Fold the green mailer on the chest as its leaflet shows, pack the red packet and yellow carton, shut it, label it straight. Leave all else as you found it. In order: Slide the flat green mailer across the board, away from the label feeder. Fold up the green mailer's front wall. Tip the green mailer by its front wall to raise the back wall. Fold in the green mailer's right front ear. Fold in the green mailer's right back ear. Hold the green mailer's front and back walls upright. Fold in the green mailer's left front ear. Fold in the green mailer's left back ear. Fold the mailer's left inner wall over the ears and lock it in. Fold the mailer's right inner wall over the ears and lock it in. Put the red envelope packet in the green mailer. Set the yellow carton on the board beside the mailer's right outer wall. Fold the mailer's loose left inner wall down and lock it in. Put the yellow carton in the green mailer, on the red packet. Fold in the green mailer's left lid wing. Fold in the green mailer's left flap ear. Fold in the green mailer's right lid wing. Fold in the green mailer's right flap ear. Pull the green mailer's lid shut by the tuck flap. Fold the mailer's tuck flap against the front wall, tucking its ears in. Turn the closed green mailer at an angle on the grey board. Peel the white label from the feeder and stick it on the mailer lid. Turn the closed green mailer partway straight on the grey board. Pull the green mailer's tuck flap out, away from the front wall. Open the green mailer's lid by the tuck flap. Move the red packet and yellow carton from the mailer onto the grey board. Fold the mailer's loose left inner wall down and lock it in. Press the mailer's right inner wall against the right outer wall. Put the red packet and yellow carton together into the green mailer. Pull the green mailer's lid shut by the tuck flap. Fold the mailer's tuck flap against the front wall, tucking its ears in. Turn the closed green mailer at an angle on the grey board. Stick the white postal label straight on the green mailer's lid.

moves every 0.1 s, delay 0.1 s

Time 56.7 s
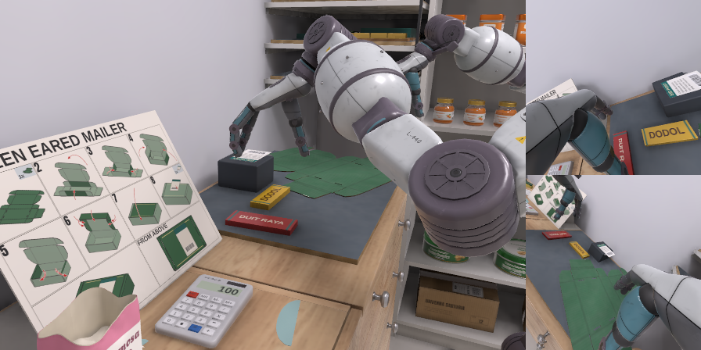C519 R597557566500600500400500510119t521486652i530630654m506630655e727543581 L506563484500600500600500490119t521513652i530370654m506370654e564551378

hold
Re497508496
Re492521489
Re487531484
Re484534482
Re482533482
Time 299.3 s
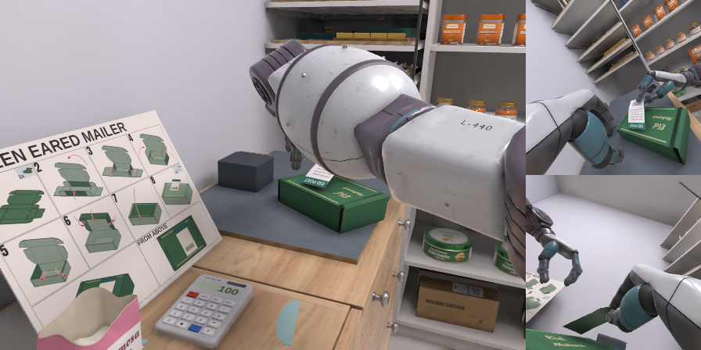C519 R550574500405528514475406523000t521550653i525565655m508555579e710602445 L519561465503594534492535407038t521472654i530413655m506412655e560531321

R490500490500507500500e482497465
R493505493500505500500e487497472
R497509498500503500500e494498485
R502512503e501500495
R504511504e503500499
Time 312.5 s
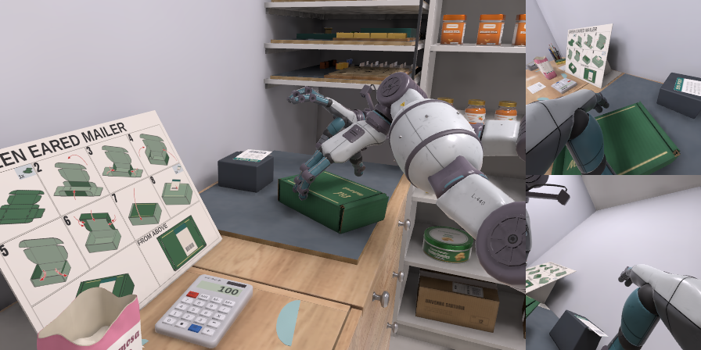C519 R531570559416546470456411485119t521468641i529647642m506648643e684567528 L541591495486593535584492553119t521531641i530352641m505352642e595574383

R529505487t500505503i501489508m500489508 L501498499t501490507i500510508m500510508
R531503486t500503502i501489507m500489507 L502495499t501491505i500511507m500511507
R530505485t500502501i500488506m500489505 L501497499t501504498i500512506m500511506
R528505485t500503502i500488504m500489503 L500498499t500509494i500504501m500500499
R532506483500501501500t500506503i500489502m500489501e537511491 L504498494500506500500t499503497i500503500m500498498
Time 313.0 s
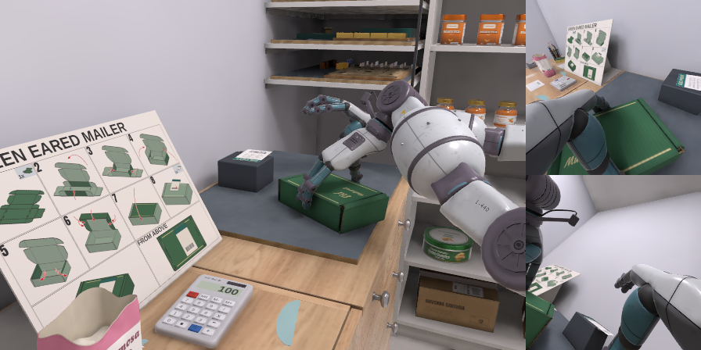C519 R545572552416547471456412485119t521477646i530630653m506631654e702572527 L542591494486592536584492553119t522527645i530365651m506366652e595574382

R537506481499502503500t500509505i500491501m500490501e543515484 L511499488500513500500t500497500i500502500m500498498
R541506478499504505500t500510505i500492500m500490500e545519476 L516499482500518500500t500492503i500506502m500504501
R541505476499504506500t500511504i500491500m500490500e543521469 L519498481500519500500
R541505477499504506500t500511502i500496500m500495500e542520465 L517498481501519500500t499496502i499506503
R541507478498505506500t500509501i500495500m500495500e540518462 L516498483501520499500t499496501i499508503m500502501
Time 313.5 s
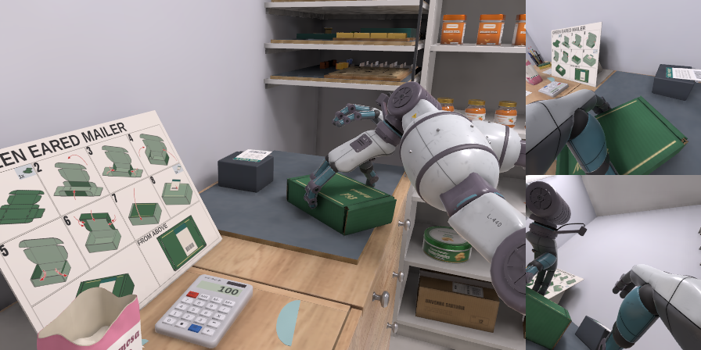C519 R565574542412541476460409488104t521490653i530614655m506614654e724580515 L549590488495592538595493531119t522525645i530366650m506366651e593577366

R541507478498505506500t500508500i500496500m500496500e538517459 L516499483500520499500
R540507477499504505500t500508500 L517499483500519500500t499497501i500508503
R536508474499503504500t500501500i500499500m500499500 L513500487500514500500t498499501i500504501m500501500
R529508470t500503500i500497500m500498500 Lt500501500i501500500m500500499
R525509467i500499500m500499500e527505471 L501500499i500499499m500499499
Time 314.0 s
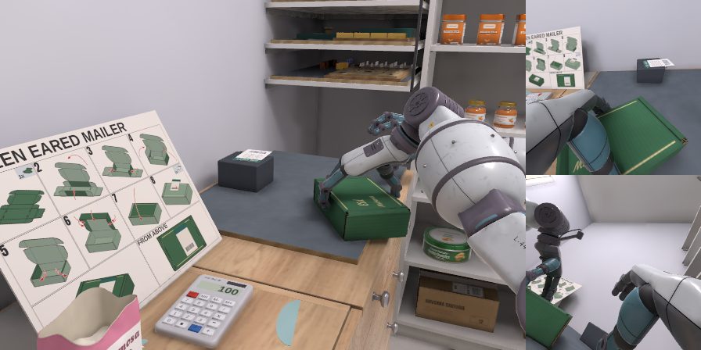C519 R584577530408534482467406492089t521500653i530610655m506610654e743587495 L557590480506592538600493502119t520525645i530365651m505367652e592576351

R523510466t500504500e527502474 L500501501500500499500t500501499i500499499m500498499
R524510466t500501500i500501500e527501473 Lt503502499i500499499m500498499
R524508465t500503500i500498500m500499500e525501470 Lt500502499i500498499m500497499
R519510462500501502500t500501500i500501500m500501500e519505460 L500495500t500502499i500497499m500498499
R512512458499504505500t500501500i500499500m499500500e509511444 L500487500t499500499i500497498m500497498
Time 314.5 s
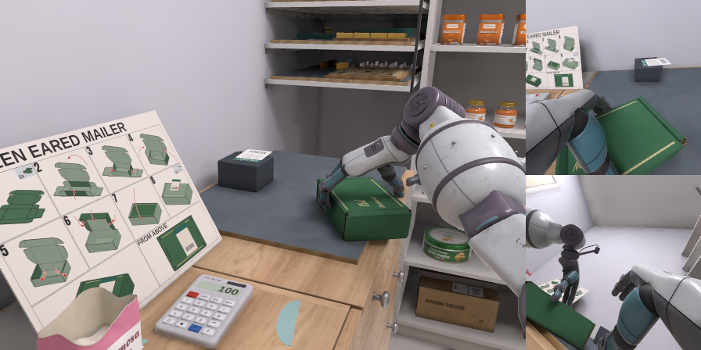C519 R597582513407534483467406492084t521504653i530608655m506609655e756588479 L557590480507592538600492502119t522528644i530363649m505364650e591577351

R507514455498506506500t500501500i500502500m500501500 L499481500t500499501i500496497m500496498
R506514455498506507500i500501500 L499480500t503498501m500496498
R506514455499506507500 L500480500m500497499e492493506
R506513456499506507500t500501500 L500480501t500499500m500498499
R504510468499504504500e497499452 L500486501
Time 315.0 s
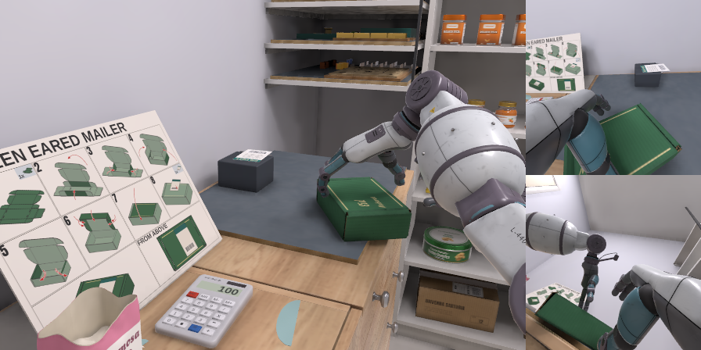C519 R601588491403523493477403497084t521505653i530609655m506610654e755593443 L557581480507592538600492502119t523526644i530358646m505359647e588574354

R502505485499502502500e500499481 L500494501
R500501498e501500500
Re501500503
hold
L500499499
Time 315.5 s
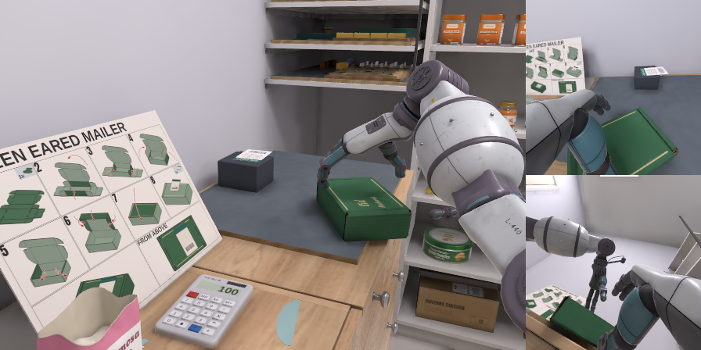C519 R602590485402520495480402499083t521506653i530609655m506610654e755593438 L557578481507592538600492502119t522526644i530358646m505358647e588573355

hold
R500500499 L500499498
L500500499
hold
hold
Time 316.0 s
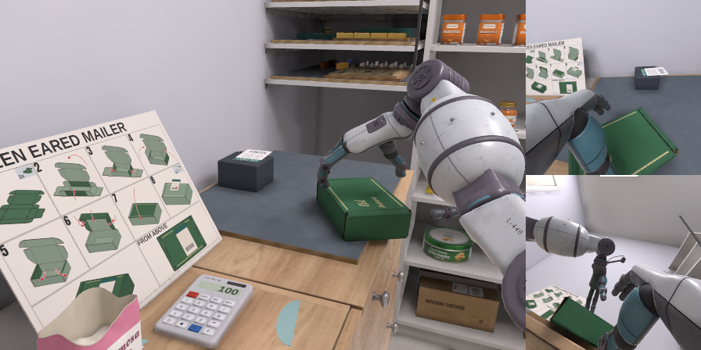C519 R602590485402520495480402499083t521506653i530609655m506610654e755593438 L557578480507592538600492502119t522526644i530358646m505358647e588573354

hold
R497502495 L501500502t500498501i500502501m500501501
R494503489 L501500505499500501500t500495504i500505504m500505504
R492504485 L502500506498500502500t500492506i500508506m500508506
R491504485 L502500506497499502500t500490506i500511506m500511506
R491504486 L502500506497499501500t500491504i500512505m500511504
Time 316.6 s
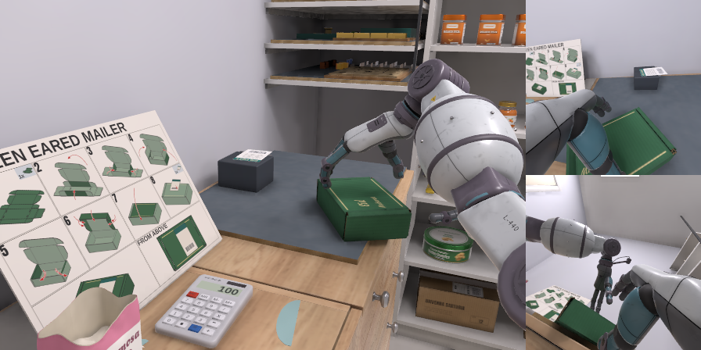C519 R599591480402520495480402499083t521506653i530609655m506610654e752593434 L557578482505593535600494502119t521519650i530366652m505366653e587573357

R492503486 L502500506498499501500t500491503i500511503m500511502
R492503486 L502501507498500501500t500491503i500510502m500511501
R492504486e497501496 L502501506498500501500t500491501i500508500m500511500
R492504486e497501497 L502500506497500502500t500493501i500508500m500511500
R492504486 L502500506t500494500i500509500m500511500
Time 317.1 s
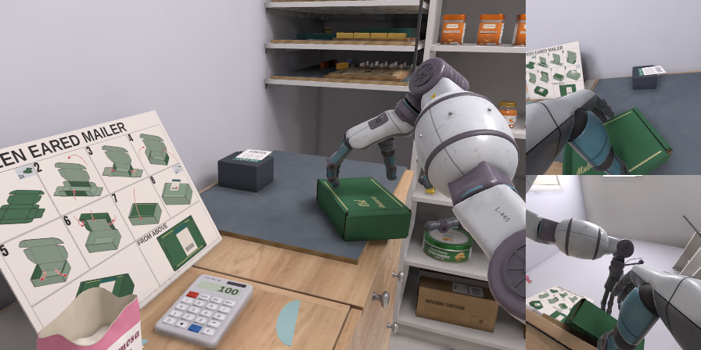C519 R594593473402520495480402499083t521506653i530609655m506610654e750594430 L558579485503595532600496503102t521505653i530382655m506383654e587572362

R492503486e498501499 L502499507498499501500t500493500i500510500m500511500
R492503486e501501507 L502500506498499501500t500491500i500511500m500511500
R492504486e501500505 L502501506497499502500t500490500i500511500m500511500
R492504486e497500498 L502500506t500490500i500511500m500511500
R492504485e497501499 L501500506498500501500t500490500i500511500m500511500
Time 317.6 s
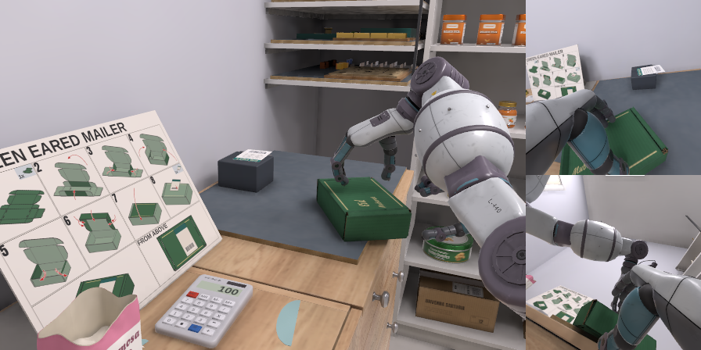C519 R590595466402520495480402499083t521506653i530609655m506610654e749594430 L559578488500596528600499505072t521492654i530399655m506401655e586571367

R492504486 L501500505498500501500t500490500i500511500m500511500
R495502492 L501500504t500490500i500511500m500511500
R498500497 Lt500490500i500511500m500511500
Lt500490500i500505500m500505500
Lt500489500i500505500m500504500
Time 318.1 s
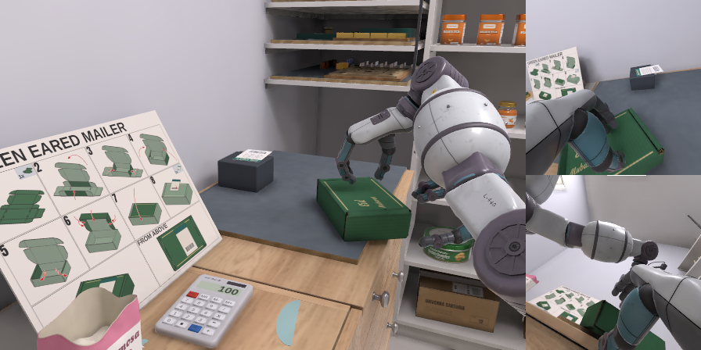C519 R588596462402520495480402499083t521506653i530609655m506610654e748594429 L559579490499597526600500505041t521477654i530415655m506417655e586570369

Lt500489500i500504500
L500500500t500498499m500502499
R500500501 L500500501t500495499i500506499m500503499
Lt500497500i500501500m500501500
L500501501t500498500i500501500
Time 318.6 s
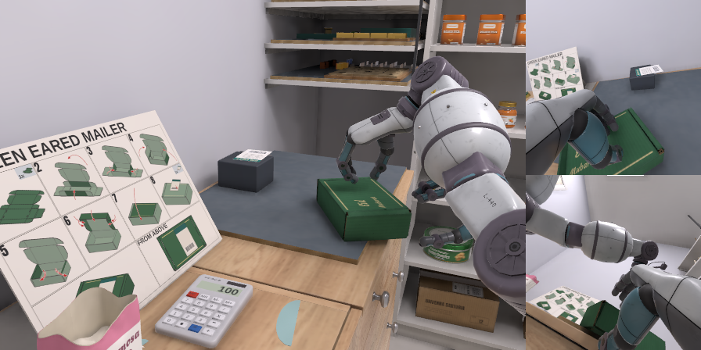C519 R588596462402520495480402499083t521506653i530609655m506610654e748594429 L559579490499597526600500505026t522467653i530421654m506420654e586570370

Lt500495499i500502499m500501500
Lt500499500i500498500m500499500
hold
R496500503500498500500 L499501501498498501500
R489501507500496500500 L499504503495496502500
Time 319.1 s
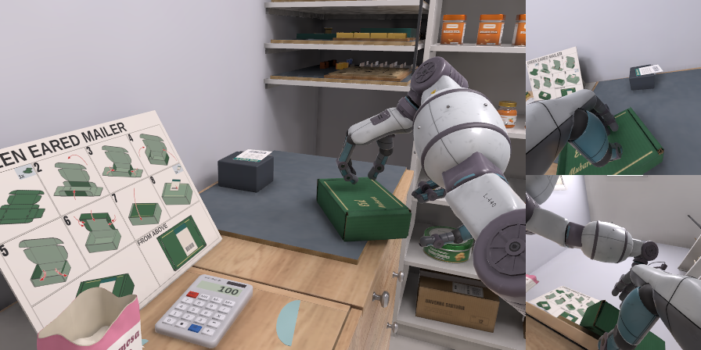C519 R588596462402520494480402499083t521506653i530609655m506610654e747594430 L559579490499597525600500506026t521465653i530419654m506419654e586570370

R483502511500495500500 L498507506492494503500e497492520
R481503513500494499500 L497509507491493503500
R482502510500495500500e485506530 L498508506492494502500
R484501504e487504519 L500508503
R486500498e488503506 L500508500
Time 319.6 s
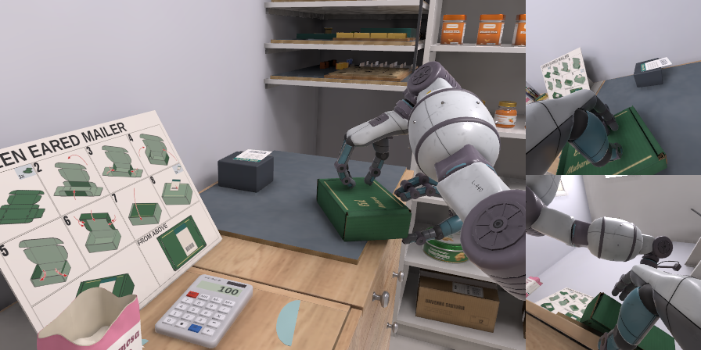C519 R579597467403520487481402498083t521506653i530609655m506610654e740598443 L558583492493599513599505515026t522465653i530419654m506419654e586568379

R487499496e489503501 L499508498
R490500497e492502501 L499507499
R494500500e496501501
Re499501500 Lt498500500
hold
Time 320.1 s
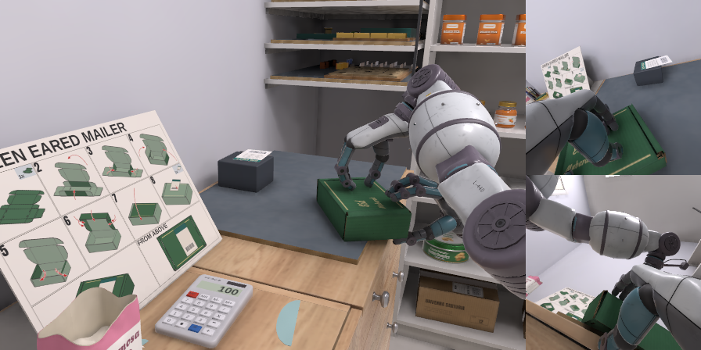C519 R575597465403520487480402497083t521506653i530609655m506610654e736599443 L558584492494599513599504515026t522465653i530419654m506419654e586568379

hold
Rt500503500i500497500m500497500 Lt498500500
Rt500506500i500493500m500493500 Lm500500501
Rt500509500i500490500m500490500
Rt500511500i500489500m500489500 Lt497500500
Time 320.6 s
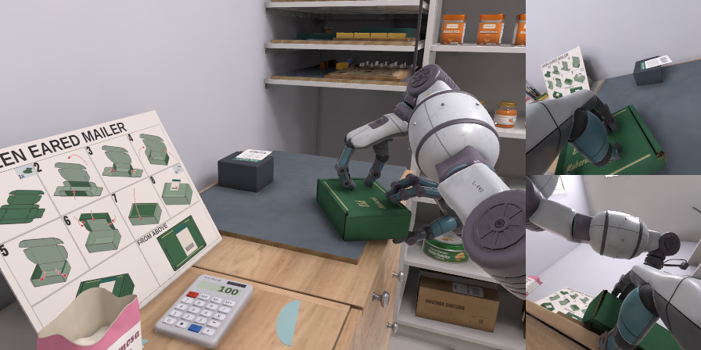C519 R575597465403520487480402497072t522511653i530603655m506603655e736599443 L558584492494599513599504515026t522465653i530419654m506419654e586568379

Rt500510500i500489500m500489500
Rt500510500i500489500m500489500
Rt500502500i500498500m500500499
Rt501512499i500493499m500499499 Lm501499501
Rt501523496i500488497m500496498 Lt497499500
Rt501525496i500485497m500493498
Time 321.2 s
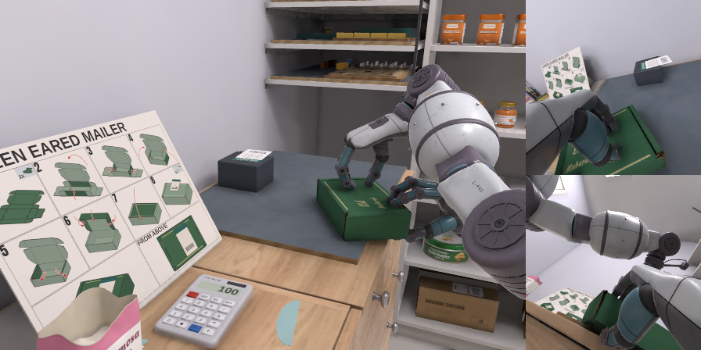C519 R575597465403520487480402497058t522517654i530596655m506596654e736599443 L558584492493599513599505515026t522465653i530419654m506419654e586568379

Rt502527495i500481497m500489498 Lt496499500m500499501
hold
R500500500
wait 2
R500500501
Lm500498501
hold
R501500500501500497500
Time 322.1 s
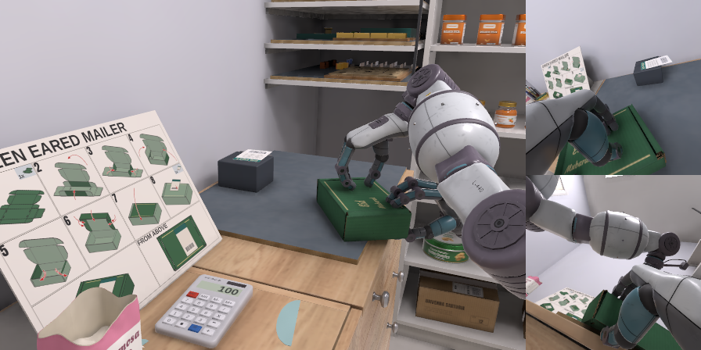C519 R575597465403519487481402497056t522518653i530595655m506595654e736599443 L558584492493599513599505515026t522465653i530419654m506419654e586568379

R501499500501500495500 Lm499498501
R502498501501500493500
R503498501501500492500 Lt496500500
R503498501501500490500
R503498501501500489500
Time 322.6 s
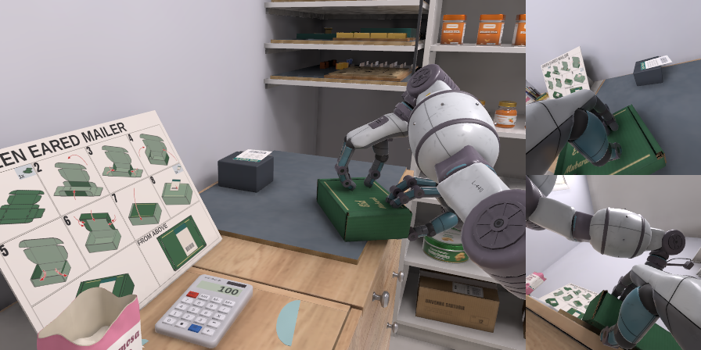C519 R576596465405529487472404496056t522517654i530594655m506594654e741598449 L558584492494599513599505515025t519464653i530419654m505419654e586568379

R503498501502500488500 Lt499501500
R503498501502500489500 Lm500497501
R503498501502500489500
R503498501501500489500 Lt500501500
R504497501501500489500
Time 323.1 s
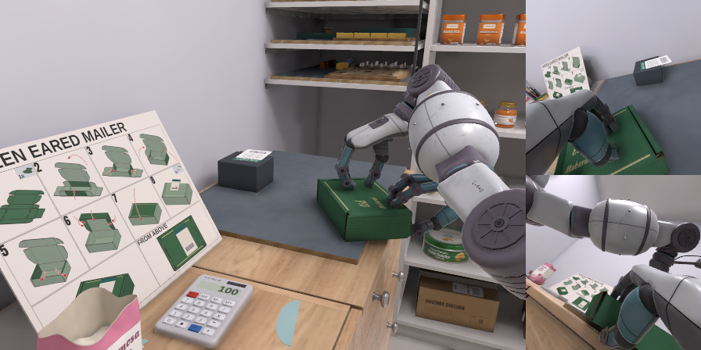C519 R577595466411544487456410494060t522516654i530596655m506596655e747594468 L558584492493599513599505515025t520464653i530419654m506419654e586568379

R504497501502500489500
R504498501502500491500 Lt501502501m500497502
R503500501501500494500
Lm501496502
hold
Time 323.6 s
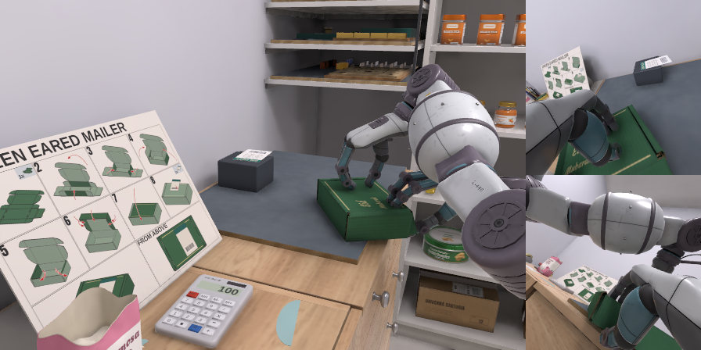C519 R578595466416553488448415492062t522514654i530596655m506597655e749589486 L558584492494599513599504515026t520465653i530419654m506420654e586568379

L499507499
Rt500516499i500490499m500494499 Lt501501500m500496501
R501501500500500500500t500501500i500499500m500499500
R502501500499500501500t500499500i500501500m500501500 Lm499495501
R502502500499500502500
R501502501500500502500t500499500i500501500m500501500 Lm499496502
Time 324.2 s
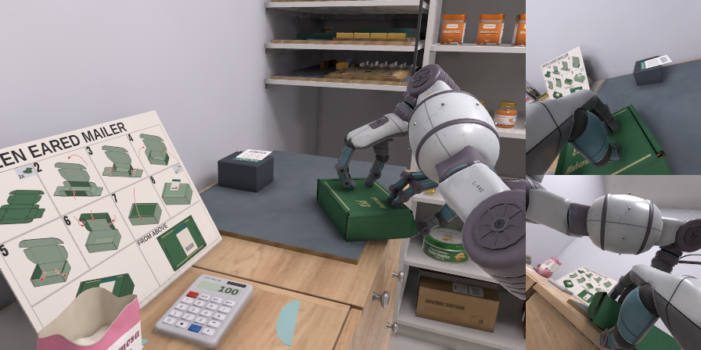C519 R579595466415551488450414493065t522512654i530598655m506598655e750590481 L558584492494599513599504515026t521465653i530419654m506418654e586568379

R500502501500500503500m500501500 Lt501502501
R499501500499500505500t500496500i500505500m500506500
R499501500498500509500t500494500i500509500m500508500
R498501500498500512500t500496499i500508499m500507499
R498502500498500513500t500499499i500504499
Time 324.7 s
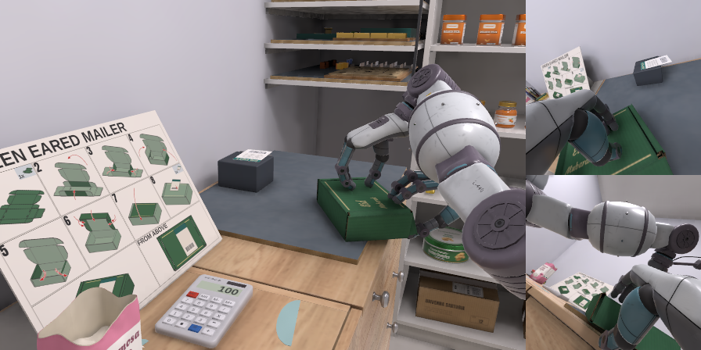C519 R579595466409539487461408494078t522508653i530606655m506606655e747595459 L558584492493599513599505514026t521465653i530419654m506418655e586568379

R498500500499500510500t500501500
R499498501499500505500
R503496503t500505500i500496500m500496500e502499500 Lm500497501
R509497505t500505500i499497500m500499500e509497504 Lt501502500
R513496507t500512500i499494500m500497500e513496504
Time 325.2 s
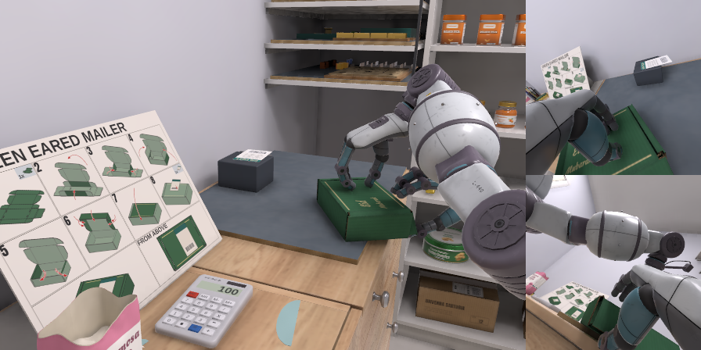C519 R580593466406531486470405496076t522509653i530605654m506605654e745596449 L558584492494599513599504515026t521465653i530419654m506418654e586568379

R513494508t500520499i499490500m500496500e514495505
R512491507e513495506 Lm500498502
R509489507t500524497i500489499m500495499e510496507 Lt501501501
R506487506t499516498i500496499m500498499e508497508
R502486504t500513498i500496499m500498499e504498510
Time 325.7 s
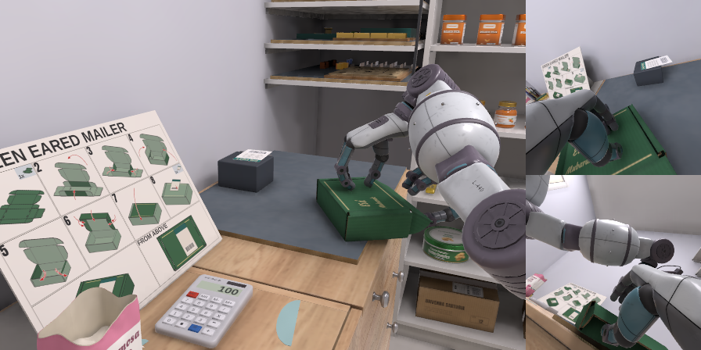C519 R586589470406531486470405496046t523529652i529591654m506600654e751594452 L558584492493599513599505514026t522465653i530419654m506418655e586568379

R499489503t500508499i500498500m500498500e502499508 Lm499498501
Rt500518496i500487498m500487499e500500505
R499499501t500517496i500487498 Lm499499501
R499500500t497489502i501504501m500496501
Rt497480504
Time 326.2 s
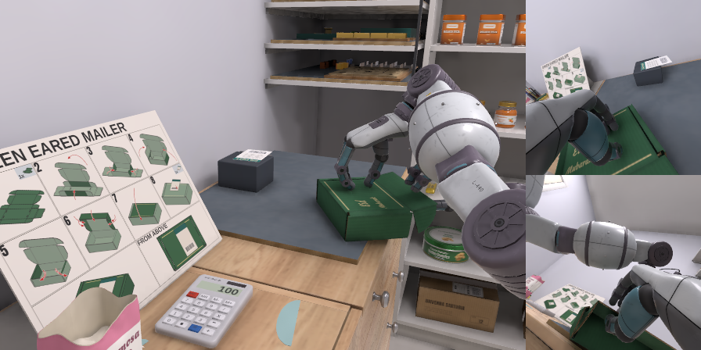C519 R586586470406531486470405496024t523540650i529581652m506588653e752594455 L558584492493599513599505514026t522465654i530419654m506418655e586568379

Rt497477503
Rt499491501 Lt500502500
Rt500500499 Lm500499500
Rt501504499
R501495501t501504500
R502489501 Lm500500501
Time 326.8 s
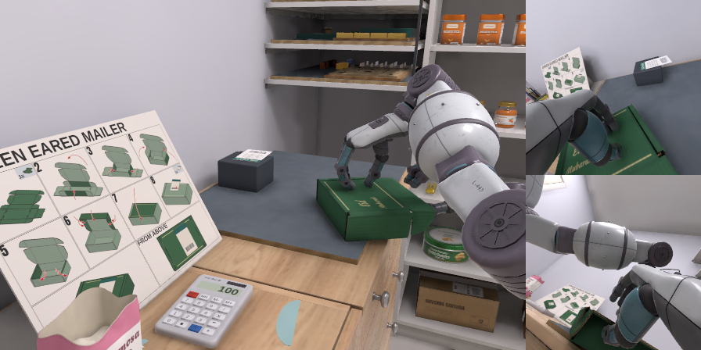C519 R586586470406531486470405496048t521523653i530591654m506591654e752594455 L558584492493599513599505514027t522465653i530419654m506418654e586568379

R502486501
R501486500e504498508
R500491500e502499506 Lm500500501
Rt500504499e501500502
R499508501e498501495
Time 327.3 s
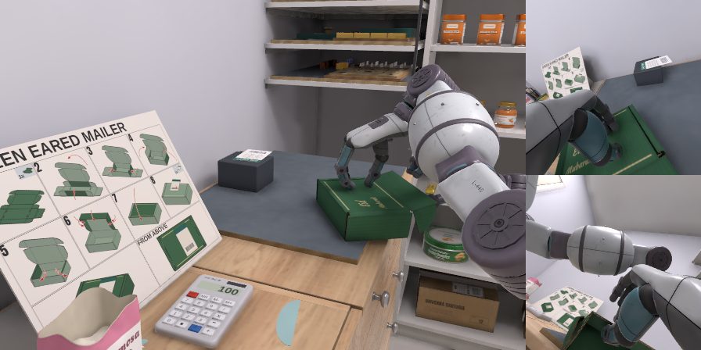C519 R587580471406531486469405496050t521521654i530591654m506592654e753593458 L558584492493599513599505514027t522466653i530419654m506418655e586568379

R498517503t500505499e496502491
R497521509e494503494
R497518517t500502500e493503501 Lm500501500
R495511531t500499500e491502515
R493504544e489501528 Lt499501500
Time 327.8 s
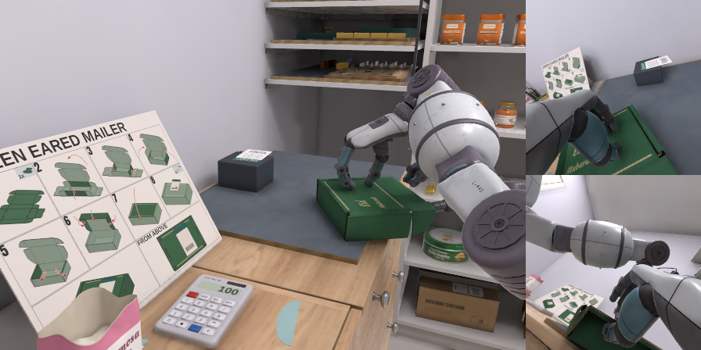C519 R586587475406530486470405496045t521526653i530591654m506592654e750595457 L558584492493599513599505514027t522466653i530419654m506418655e586568379

R492500552e487500535
R493501551e488499533
R495501534e492499521
R497500514e497500508
hold
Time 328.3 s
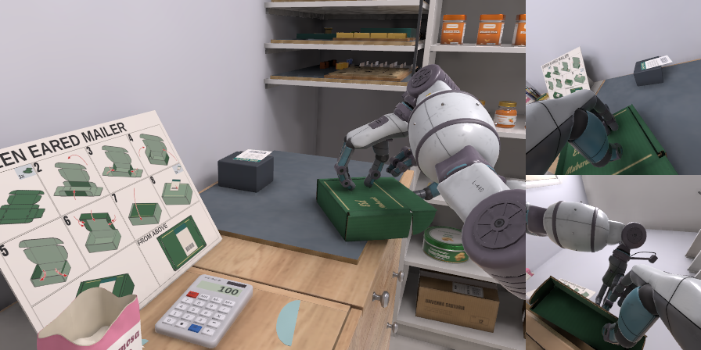C519 R583588496406530486470405496046t521525653i530591654m506592654e745594470 L558584492493599513599505515027t522466653i530419654m506419654e586568379

hold
R499500499501496498500m500499500
R499499499502490495500t500504500i500496500m500496500e506487544
R499498500502487494500m500495500
R500499499502487493500i500496500m500495500 Lt498500501
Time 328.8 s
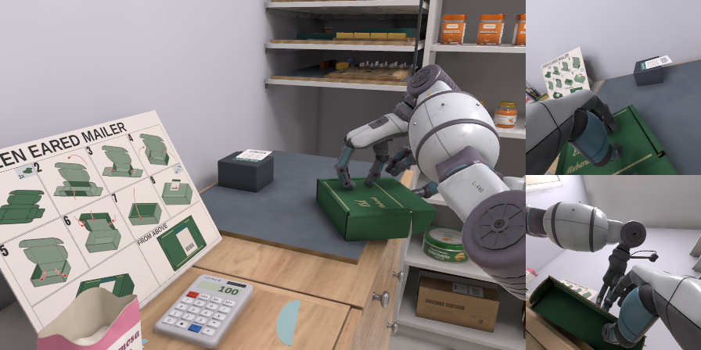C519 R583587495409535479466406491043t521526653i530589654m506589654e746591483 L558584492493599513599505515027t522466653i530419654m506419654e586568379

R500499497502487493500t500503500i500497500e500478554
R499497498502487494500t500499500i500501500m500501500 L500505498501500500500
R498499500501487495500t500503500i500498500m500499500 L501497494504499502500m499501500
R498501501501487496500t500499500i500500501 L501488488507499504500
R498500500501487497500i500501500m501500500 L501479485509499506500
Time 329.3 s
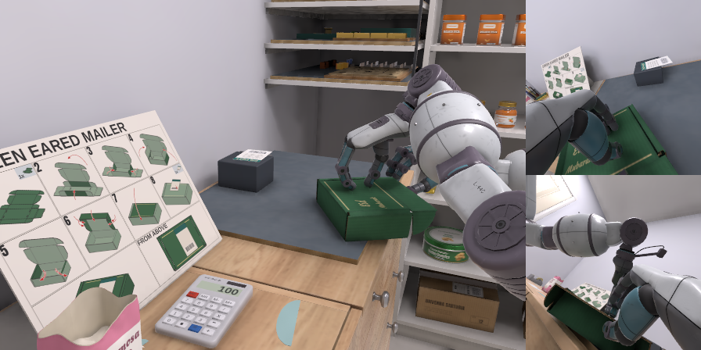C519 R583587494419544461461410481037t521529653i530586654m506586654e743581506 L558583491492598516599506516026t521465654i530419654m505419655e586569375

R498499500502487498500t500505499i500497499m500498499 L503476481510498506500m501499500
R498498500502489498500t500501500i500499499m500500501e485487527 L505480467513497507500t500500499e500508459
R498496501501490497500i500499500m499500500 L506485452515497508500t501500499e503511439
R498495500501491497500t500504500i500497500m500499500 L506487442516497508500e508512427
R498492499502492498500t501510498i500493499m500497499 L508488440515497508500e513509426
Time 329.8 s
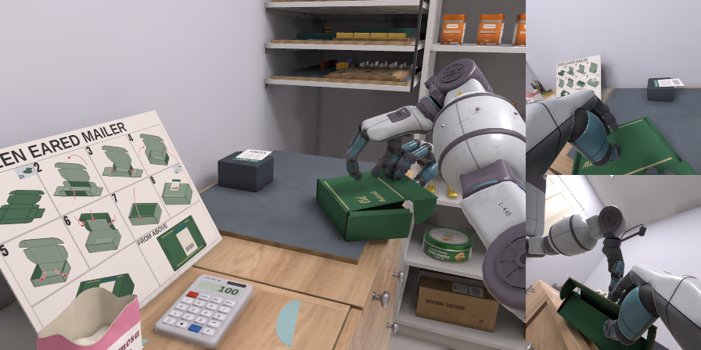C519 R582586493430548447462412471035t521530653i530586654m506585654e736575518 L560572475479591536597514522026t521465653i530419654m506419655e588573352

R498489499503493497500t501511498i500492499m500496499 L508494444512498507500e515505429
R498485500503495496500t500496501i500502501m500501501 L508501449509499505500e515502434
R498483500503496496500t499492502i500506501 L508504452507499503500e516498437
R498481499503497496500i500507501m500503501 L508505455506499503500e516495442
R494474498506498494500 L505502470e511494462
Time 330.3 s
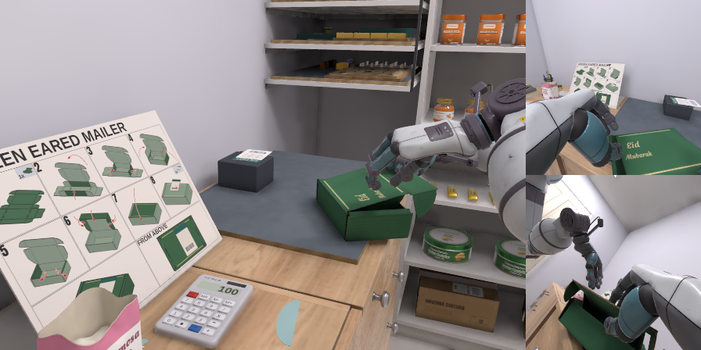C519 R581579493439554443461416463032t521532653i530585655m506584655e732567529 L563570449469580551594519528026t521465653i530419654m506418655e596574319

R490471496508499491500i499500500 Le505498485
R487467497509500491500i500499500
R486469497509500490500i500498500 L501503502
R483468496509500490500 L510505503
R478467495510500491500e468468525 L521507504
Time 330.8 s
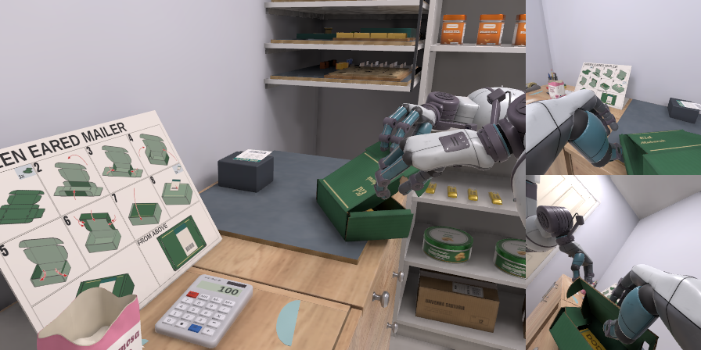C519 R576565491449571451449429451034t521531653i530585655m506585655e723547548 L565571444468579553594519528026t521465653i530419654m506418655e598574315

R476469494510501491500e464474519 L527509506
R475470494509501490500 L527509507
R473475495509501490500 L521508511e508510514
R470480494509500490500 L515507515500500500500e504509517
R469484493510500490500 L510506517e503508519
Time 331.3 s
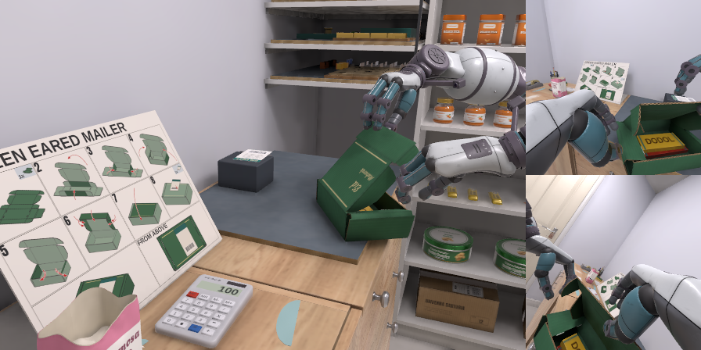C519 R564551488462585464438448441034t521531653i530585655m506585655e702535555 L576574448467578553594520529026t521465653i530419654m506418655e602579322

R469484493510500490500 L509506517e504508519
R469483493510501491500 L509504517e504507518
R472485493509501491500 L509505518e504507520
R482489496506501494500t500501500 L502506527e501506527
R493495499503500498500 L494507538e498505536
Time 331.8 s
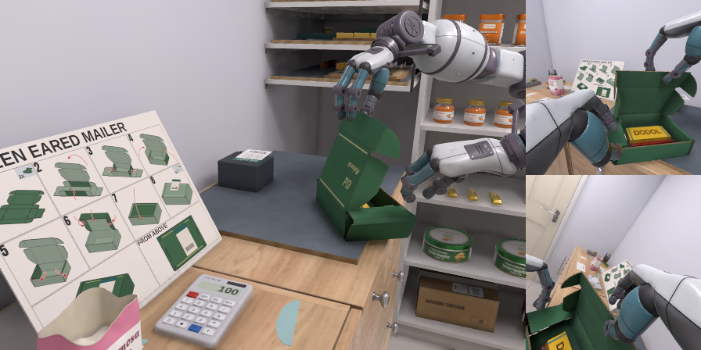C519 R549544485478595478431469434034t521530653i530585655m506585655e678527554 L581577457467579552594520529026t521465653i530419654m506418655e604583333

R500500501 L490507545e497504541
L491507543e498503538
L494504528e499501524
L498501510501500500500e500500509
hold
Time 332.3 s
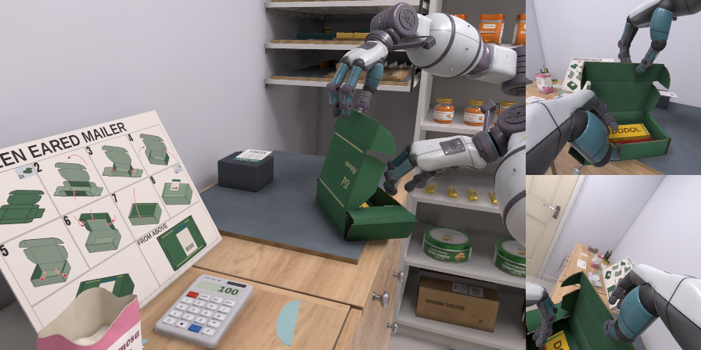C519 R549544486478596480431470434034t521531653i530585655m506585655e678527554 L577580475468579552594520529026t521465653i530419654m506418655e603584348

L500500498
hold
hold
hold
R500501500 L500501500
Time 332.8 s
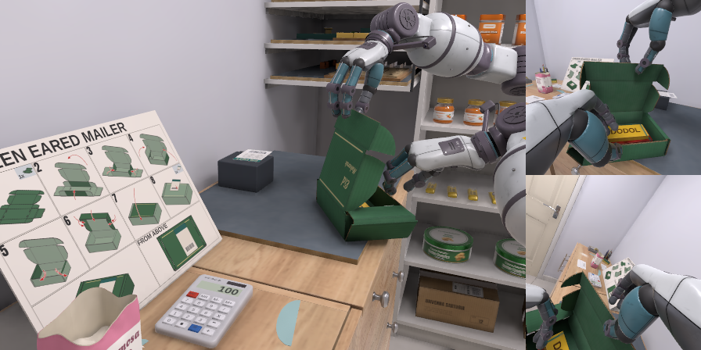C519 R549544485478596480431470434034t521531653i530585655m506585655e678527554 L577580475468578553594519529026t521465653i530419654m506418655e603584348

hold
hold
hold
L495508507
Rt500501499 L492515512
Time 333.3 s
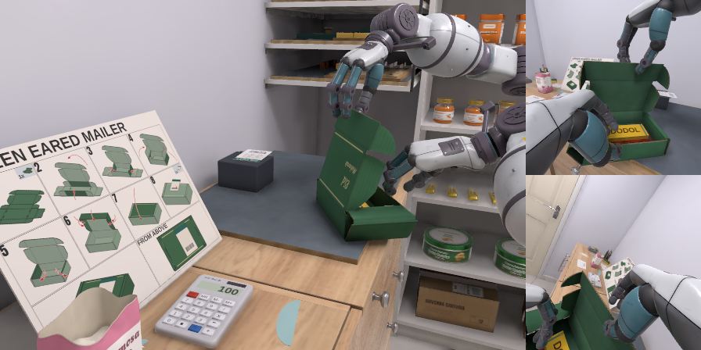C519 R549544485478596480431470434034t521531653i530585655m506585655e678527554 L576581476467578553594519529026t521465653i530419654m506418655e603584348

L493519511500499500500
L497519505e503502500
L500519502500500500500e502501496
L500517501e502501496
L500511501
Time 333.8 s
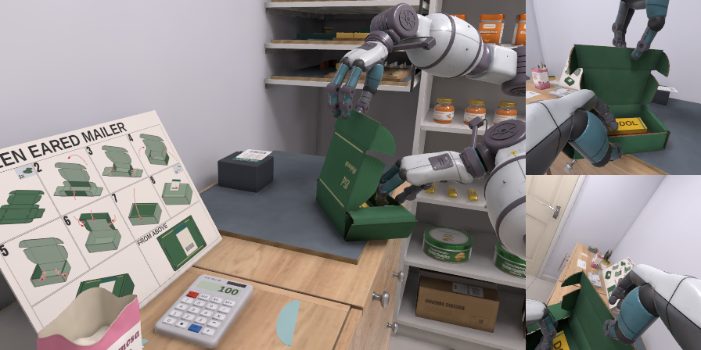C519 R549544485478596480431470434033t522531653i530585655m506585655e678527554 L574590479467579552594520529026t521465653i530419654m506418655e605585348

Rt500500501
hold
Lt500499500i500501500m500502500
Lt500496500i500505500m500505500
Lm500505500
Lt500496500i500505500m500505500
